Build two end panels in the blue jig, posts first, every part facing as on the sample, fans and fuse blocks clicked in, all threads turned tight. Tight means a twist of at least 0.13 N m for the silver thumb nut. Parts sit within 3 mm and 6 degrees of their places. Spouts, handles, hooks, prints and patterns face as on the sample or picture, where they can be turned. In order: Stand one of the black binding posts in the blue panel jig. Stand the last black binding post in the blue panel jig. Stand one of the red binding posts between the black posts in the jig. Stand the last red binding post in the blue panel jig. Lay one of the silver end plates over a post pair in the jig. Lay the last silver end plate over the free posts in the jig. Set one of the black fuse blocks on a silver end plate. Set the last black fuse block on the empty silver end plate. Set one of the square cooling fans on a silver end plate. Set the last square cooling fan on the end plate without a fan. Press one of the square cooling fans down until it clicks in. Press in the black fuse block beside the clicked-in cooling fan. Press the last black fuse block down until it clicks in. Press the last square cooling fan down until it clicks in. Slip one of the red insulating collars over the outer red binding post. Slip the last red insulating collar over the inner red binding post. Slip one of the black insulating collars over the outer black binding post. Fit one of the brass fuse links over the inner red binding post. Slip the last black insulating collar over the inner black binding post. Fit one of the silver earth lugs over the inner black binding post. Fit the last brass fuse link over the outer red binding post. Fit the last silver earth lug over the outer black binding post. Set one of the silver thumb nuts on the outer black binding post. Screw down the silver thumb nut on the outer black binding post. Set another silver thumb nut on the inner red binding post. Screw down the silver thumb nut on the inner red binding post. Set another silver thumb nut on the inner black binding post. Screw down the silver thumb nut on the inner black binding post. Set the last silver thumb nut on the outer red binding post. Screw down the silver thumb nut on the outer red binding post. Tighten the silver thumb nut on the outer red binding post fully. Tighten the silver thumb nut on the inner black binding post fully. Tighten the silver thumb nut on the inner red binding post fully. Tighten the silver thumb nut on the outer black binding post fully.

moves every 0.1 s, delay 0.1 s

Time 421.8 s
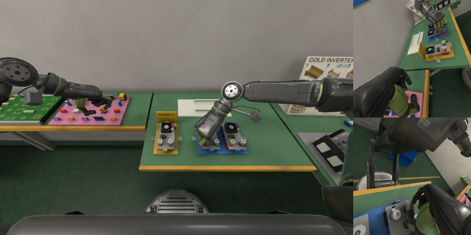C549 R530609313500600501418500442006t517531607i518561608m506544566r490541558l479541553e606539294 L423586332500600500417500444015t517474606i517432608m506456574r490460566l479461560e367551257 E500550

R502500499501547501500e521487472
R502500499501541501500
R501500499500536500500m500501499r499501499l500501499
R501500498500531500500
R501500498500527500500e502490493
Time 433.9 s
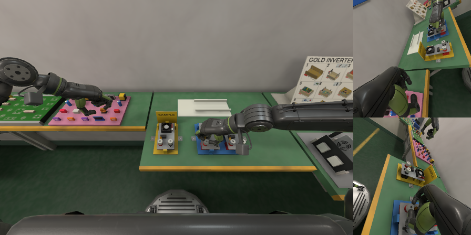C549 R530610313500600501414499551007t518531607i518561608m507545563r490542556l478542551e620537278 L423586332500600500417500444015t517474606i517432608m506456574r490460566l479461560e367551257 E500550

R501499499500526500500
hold
hold
R500499499501500500500
hold
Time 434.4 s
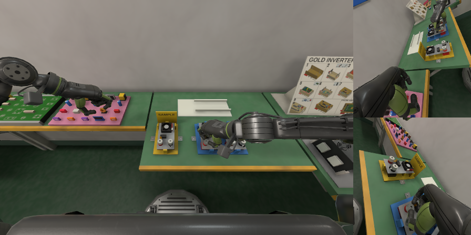C549 R531610313499600501437499578007t518531607i518561609m507545563r490542556l478542551e620546278 L423585332500600500417500444015t517474606i517432608m506456574r490460566l479461560e367551257 E500550

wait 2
Rt500505497m500500499r500501500
Rt500502499i501497499
Rt500499500i500501500m500500501r500499500
Rt500497500i500503500m500500501r500499500
R500499499t500495501i499505500
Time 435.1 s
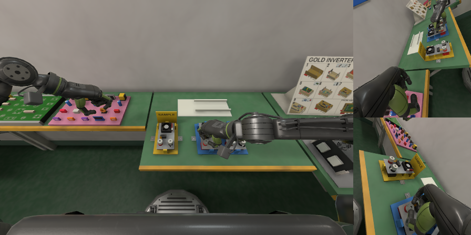C549 R531610313499600502437498578007t518531607i518561609m507545563r490542556l478542551e620546278 L423586332500600500417500444015t517474606i517432608m506456574r490460566l479461560e367551257 E500550

Rt500496500i499506500m500499503r500499502l500499501
Rm500499507r500499506l501498505
Ri500502499m500498507r500499506l500498504
Ri500500499m500500506l501498504
Rm500500504r500500502l500499504
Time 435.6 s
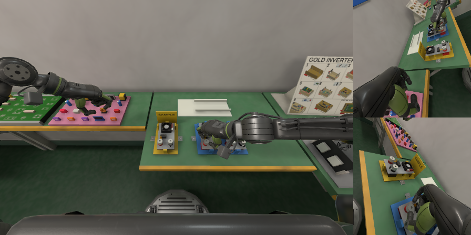C549 R531610313499600502437498578014t518526607i517567608m506543571r490541562l478540555e620546279 L423586332500600500417500444015t517474606i517432608m506456574r490460566l479461560e367551257 E500550

Rr500500502
R500493500m500500502l500500503
R500484501r500500502
R501474506r500500502
R501466513
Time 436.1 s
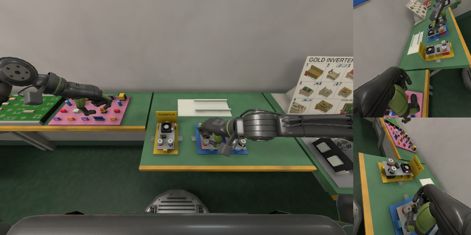C549 R531605313499600502437498578014t518526607i517567608m506543574r490541565l478539559e621544278 L423586332500600500417500444015t517474606i517432608m506456574r490460566l479461560e367551257 E500550

R501462518
R500463520
R500471517
R501480512
R501489506
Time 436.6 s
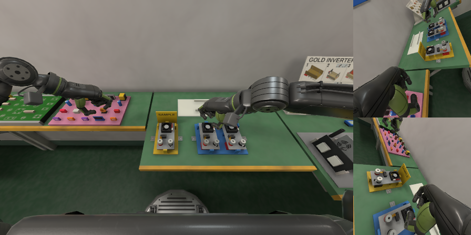C549 R531588322499600502437498578014t518526607i517567608m506543574r490541566l478539559e619536278 L423586332500600500417500444015t517474606i517432608m506456574r490460566l479461560e367551257 E500550

hold
hold
hold
B500495500
B500484500
B500470500
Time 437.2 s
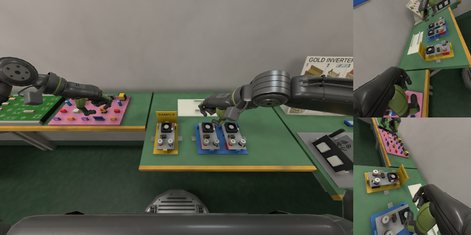C549 R531586324499600502437498578014t518526607i517567608m506543574r490541566l478539559e620535278 L423586332500600500417500444015t517474606i517432608m506456574r490460566l479461560e367551257 E500550

B500457499
B500447499
B500441499
B500439499
B499442499
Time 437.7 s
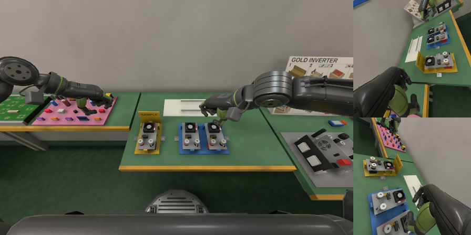C549 R532586323499600501437498578014t518526607i517567608m506543574r490541566l478539559e620535278 L424585332500600500417500444015t517474606i517432608m506456574r490460566l479461560e367551257 E500550

B499448499
B500456500
B501468500
B500482500
hold
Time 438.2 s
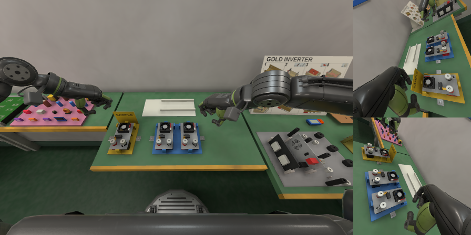C549 R530586324498600502437498578014t518526607i517567608m506543574r490541566l478539559e617535279 L422585332499600500417499444015t517474606i517432608m506456574r490460566l479461560e365551257 E500550

R496498499500500499500
hold
hold
hold
hold
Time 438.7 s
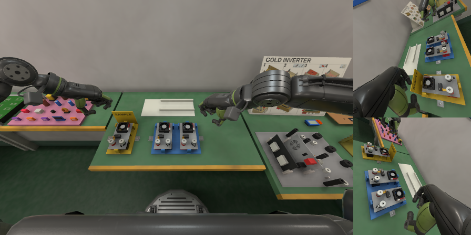C549 R531586324499600501437499578014t518526607i517567608m506543574r490541566l478539559e620535278 L423586332500600500417500444015t517474606i517432608m506456574r490460566l479461560e368552257 E500550

hold
R499499499
hold
hold
Rt500500501i500501502
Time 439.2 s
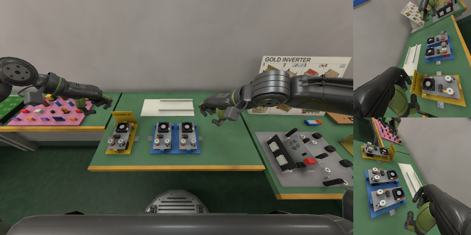C549 R531586324499600501437498578014t518526607i517567608m506543574r490541566l478539559e619535278 L423586332500600500417500444015t517474606i517432608m506456574r490460566l479461560e367551257 E500550

Rt500495508i498507510
Rt501482516i497521517
Rt500471516i498529514
Rt499469508i500529505
Rt498478501
Rt498489499
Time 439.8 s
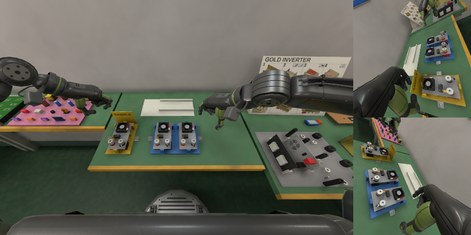C549 R531586324499600501437498578056t518499624i514598625m506543574r490541566l478539559e619535278 L423586332500600500417500444015t517474606i517432608m506456574r490460566l479461560e367551257 E500550

Rt498495499
Ri500501500
hold
hold
R495501498500494500500t500509501i500496501 L511502499498503499500t500495500i500505500
R487502496500487500500t500517502i500488502 L523506500496506498500
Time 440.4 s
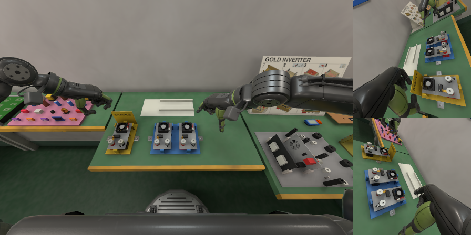C549 R531586324499600501436498577072t515488623i515606624m506543574r490541566l478539559e619535279 L423586332500600499417500444015t517474606i517432608m506456574r490460566l479461560e367551257 E500550

R479504495500480500500t500516501i500488501 L536511501493510497500i500505500
R473506494500474500500t500513500i500486500 L545514501491512497500i501505500
R469507493500471500500t500511500i500489500 L551516501491513496500i501505500
R468507492500470500500t500514500i500487500 L552516501491514494500t501499500i501505500
R467507491500469500500t500514500i500487500e475504527 L553517500491514493500t500497500i500504500e526512541
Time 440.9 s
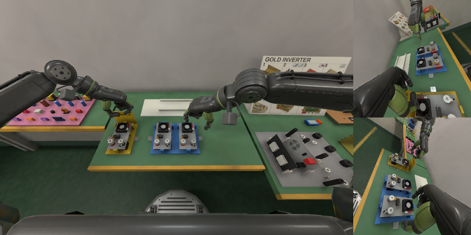C549 R517589321500600501410499543040t515510624i515586625m506543574r490541566l478539559e613536287 L445593332505599484407499462005t517469606i518440608m506456574r490460566l479461560e373556273 E500550

R467507491500469501500t500511500i500488500e472507527 L553517500491514493500t500496500
R467507492501469501500t500509500i500488500e470511527 L552516500492514493500t500496500
R467508492501469500500t500498500i500498500e465516528 L552518500492513492500t500497500
R467507492500468500500t500504499i500493499m500500499r500500499l500500499e461516527 L548519500492512492500
R468507492500469500500t500500499i500498500m499500500r500499500l501500500e459516524 L540519500493510493500t500500499i500503499r500500499l500500499
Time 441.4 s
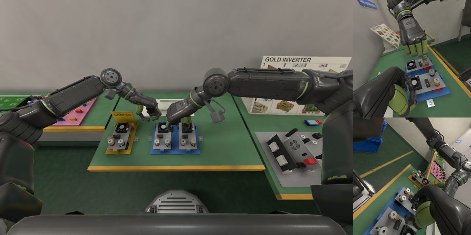C550 R498594317500600501401500486020t515522625i515571625m507543574r490541566l478539559e596541302 L474603331511593466401507487000t517464606i518443608m506456574r490460566l479461560e390564293 E500550

R467508491501469501500t500506499i500494499m500500499e454517522 L527517499496506495500t500498500i500501500r500500499l501500500
R468509491501469500500t500503500i500499500m500500501r500500501l500500501e452517519 L514513499499503498500t500499499i500502499l500500499
R470510492500472500500t500502500i500497500e453515515 L505507499500501499500t500499500i500499500r500500501l500500501
R475511494500477500500t500500501i500500501e460512510
R484511496500484501500t500502500i500497500m500501500
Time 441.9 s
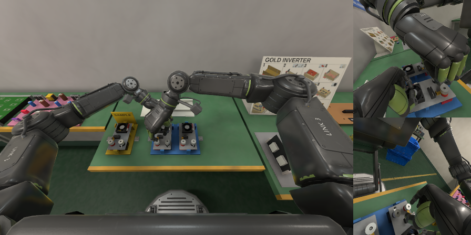C550 R482600313500600500423500436013t515527624i515567625m506543574r490540566l478539560e573549313 L484610331514590459401513495000t517463606i519444607m506456574r490460566l479461559e401571300 E500550

R492510497500492501500t500499500i499500500
R498506498501497500500t499500500i500501500
R501502499t500499500 Lr500500499
Ri500501500
hold
R501500499
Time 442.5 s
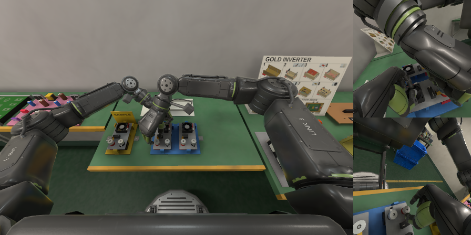C550 R478603312500600501431501428014t515526624i515567625m506544574r490540566l478539560e564552315 L484609331514590459401513495000t517463606i519444608m506456574r490460566l479461560e401571300 E500550

R501504499 L501503499
R502509499 L501507499
R501511499 L501507499
R501509499500500501500 L501505500
R501504499 L501503500
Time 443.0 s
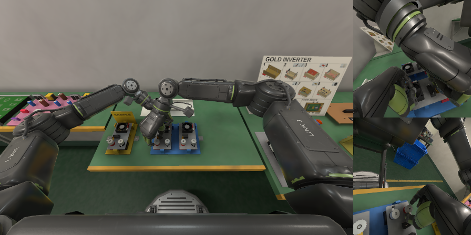C550 R478607312500600501431500428014t515526624i515567625m506544574r490540566l478539560e565554314 L484612331514590459401513495000t518462606i519444608m506456574r490460566l479461560e401572300 E500550

L501504499
Lt499500502
hold
hold
Rt500509500i500495500 Lt498502503
R502500500500501500500
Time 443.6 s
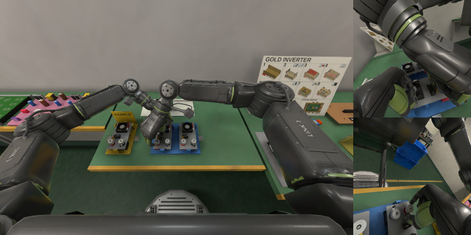C549 R478608312499600501431500428014t515527624i515567625m506544574r490540566l478539560e565555315 L484612332514590460401513495000t519461605i519444608m506456574r490460566l479461560e401572300 E500550

Rt499504500i500495500 Lt497503503
R501500499500501500500t500497500i501495500 Lt497503503
Rt501503499i501495499
R501499499500503500500t501510497i501492497m500500497r500500497l501501498 Lt497503504
R501499499500516500500t501516496i501489496e513494498 Lt497504504
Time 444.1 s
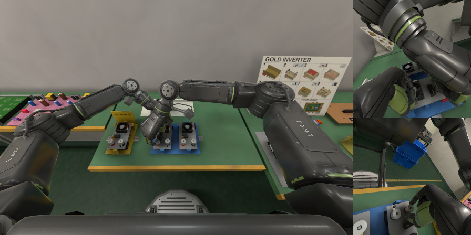C549 R478608313499600501429500429008t515530624i516561626m506544574r490540566l478539560e565555315 L484612332514590460401513495000t518461605i519444608m506456574r490460566l479461560e401572300 E500550

R501499500500529500500m500500497l501500497 Lt496504504
R501498500500536500500t502514496m500500497r500500497l500500497e523482496
R501499499500537500500t502513496m500500497 L501505498t496504503
R500499499500535501500i502489496m500500497r500500497l500500498
R500499499500533501500m500500497r500500497l501501498 Lt496504503
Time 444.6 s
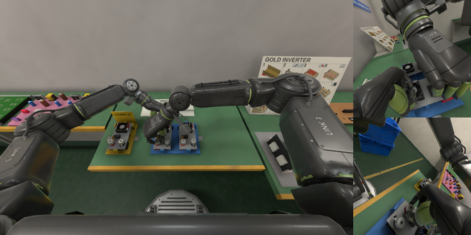C549 R478608313500600501403500477006t514532624i515561625m507544569r491540561l479540555e574549313 L484612332514590460401513495000t518462606i519444608m506456574r490460566l479461560e401572300 E500550

R500499499500533500500e502482498
R500498498499532500500t503513496m500500497r499501497l500501498e502502500
R500498499499533500500e501519501
R500499500500536501500t505513496m500500497l500500498 Lt496504503
R499498499501531501500 Lt495504503
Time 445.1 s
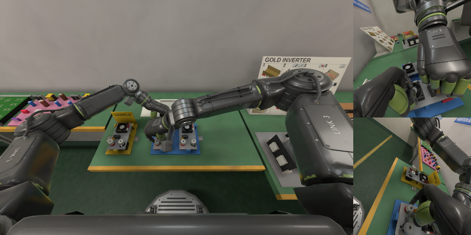C549 R478607313500600500407500536006t513532624i516561625m507544565r490541558l479541553e576544312 L484611332514590460401513495000t518462606i519444608m506456574r490460566l479461560e401571300 E500550

R499497500500517500500i501489497m500501498r500501499l500501498
R499498500500505500500
hold
Rt505513496r500501499
R500498500t503507498i501494498
R500498500500498500500t500501500i500499500r500499500
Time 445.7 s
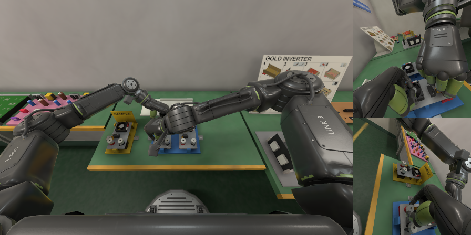C549 R478607313499600501417498555006t514532624i515561625m507545563r490542556l478542551e574547313 L484611332514590460401513495000t518462606i519444608m506456574r490460566l479461560e401572301 E500550

R500498500500497500500t500498500i500502500r500499501
R501498500500497500500t500496500i500504500
R501499499500490499500
R501500499500477499500 Lt496505503
R501501500500467499500t501499500i500502500m500499505r500500502l500498504e506483497
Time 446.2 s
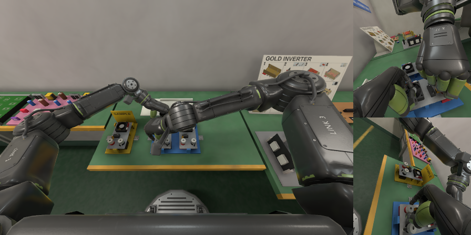C549 R478606313499600501412499548012t513528624i515565625m507545563r490541557l478542551e575546313 L484611332514590460401513495000t517462606i519444608m506456574r490460566l479461560e401572301 E500550

R501500500500465500500m500499506r500499506l500499503
R500498500500466500500m500500506l501498506
R500498500500465500500t501499500m500498505r500500503e497521503
R500499499500463501500m499498504r500500502l500500502e495541503
R501500499500461501500m499499504r500500502l500500502
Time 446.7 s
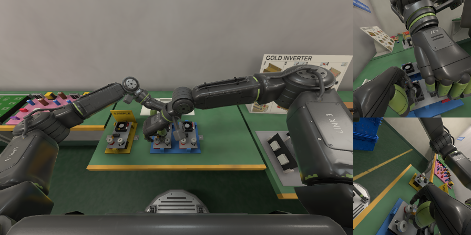C549 R478607313500600501401500488013t514527624i516567625m507544569r490540562l479539556e576546313 L484611332514590460401513495000t517462606i519444608m506456574r490460566l479461560e401572301 E500550

R502501499500458500500
R500499499500458500500r500500502
R500499499500473500500m500501501r500500502l500500502
R501499499500490500500
Lt495504503
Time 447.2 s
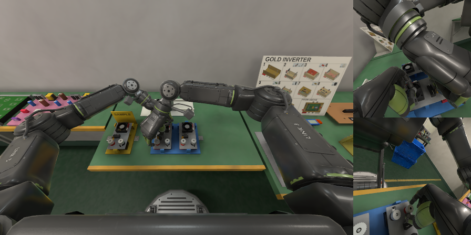C549 R478608313499600500430500429014t515526624i516567625m506543573r490540565l478539559e565559314 L484612332514590460401513495000t518462606i519444608m506456574r490460566l479461560e401572300 E500550

Rm500500501
hold
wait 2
R501500501
hold
hold
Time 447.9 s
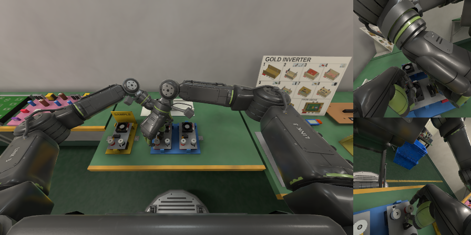C549 R478608313499600500430500428014t515526624i516567625m506543574r490540566l478539560e565559315 L484612332514590460401513495000t517462606i519444608m506456574r490460566l479461560e401572300 E500550

hold
Rt500504500i500491500
hold
R501499499501501500500t500504500i500495500 Lt496504502
Rt500504500i500500499
Rt501504499i501494498
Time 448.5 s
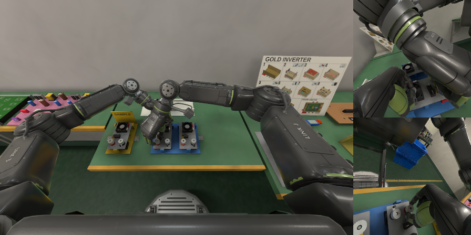C549 R478608313500600501430500429009t515529624i515562626m506543574r490540566l478539560e565559315 L484612332514590460401513495000t517462605i519444608m506456574r490460566l479461560e401572301 E500550

R501499500500503500500t501508498i502488497m500500497r500500497l501500498
R500499500500516500500t501511496i502484495
R501499500500529500500m500500497r500500497l501500497e522492497
R502499500500536501500t502512497i502486496m500500497r500500497
R501499500500537501500t503512497m500500497r500500497l501500498e521482496
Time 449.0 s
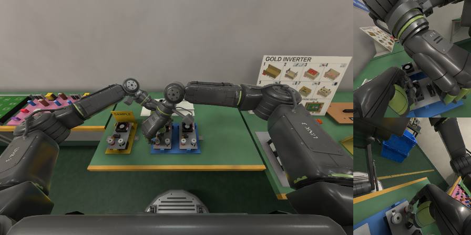C549 R478607313500600501409500458006t513531624i516560625m506544571r490540563l479540557e573555313 L484611332514590460401513495000t517462605i519444608m506456574r490460566l479461560e401572301 E500550

R501499500500537500500m500500497r500500497l500500498 Lt497504503
R501499500500536500500
R501499500500536501500t505512497m500500497r500500497l500500498e507496498
R501499500500537501500
R502499500500538500500m500500497r500501497l500501498
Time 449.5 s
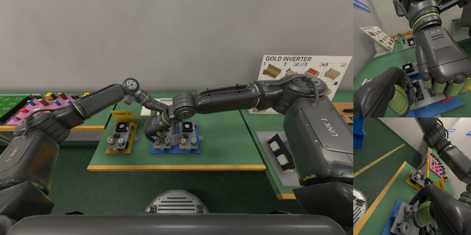C549 R478607313499600501401499516006t512531624i516559626m506544567r490540559l479540554e577549312 L484611332514590460401513495000t517462605i519444608m506456574r490460566l479461560e401572301 E500550

R501499500500536500500
R501499500500524501500t506512497m500500497l500501498
R501499500500510500500 Lt497504504
Rt508512497i501488496m500501498r499501499l500501499
hold
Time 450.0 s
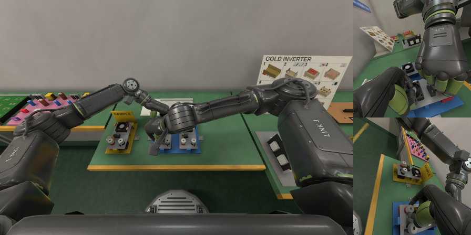C549 R478607313499600501417499555006t512531624i516559626m506544563r490541557l478541551e574551313 L484611332514590460401513495000t518462605i519444608m506456574r490460566l479461560e401572301 E500550

Rt507510498i501491497 Lt496504504
R502499500501499500500t502504499i500496499r501500500
R502499499500498500500t499499500i500501500m500499501l500499500
R502499499500497500500t499497500i500503500
R501499500500495500500t500495500i500504500r500499500
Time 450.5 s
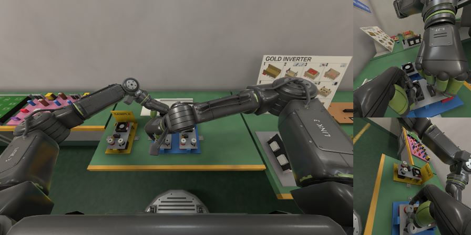C549 R478607313500600501415499553008t512530624i516561626m506544563r491542556l478541551e575551313 L484611332514590460401513495000t518462606i519444608m506456574r490460566l479461560e401572301 E500550

R501499499500483500500t502495500i500506499m500499504r500498503l500500501
R501500499500469500500t502499500r499499506l501499505
R501499499500463500500t502501500e505487498 Le500503499
R500499500500464501500t502501500i499501500m500500506r499500503l500499503
R500498500500465501500m500500506r500500502l500500502
